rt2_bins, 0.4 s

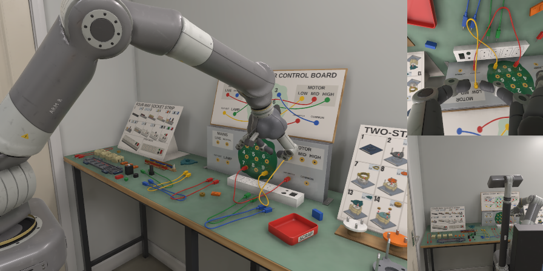R 760 -190 171, 54 9 -84, -1 100 10, 16, tips 0 -21 158, 30 125 156, 0 19 160, -30 120 161. Base. Camera 47 -651 416, 65 73 -22, 75 -66 -1

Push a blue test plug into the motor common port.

0 87 124 128 135 127 84 227 128 128 128 128 128 128 128 128 128 128 127 129 128 128 128
